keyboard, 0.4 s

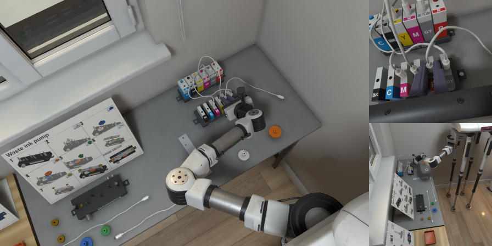R 79 1170 581, -39 60 70, 87 0 49, 11. Base. Camera 1245, -7 92 38, 100 8 0

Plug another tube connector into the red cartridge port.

> z15
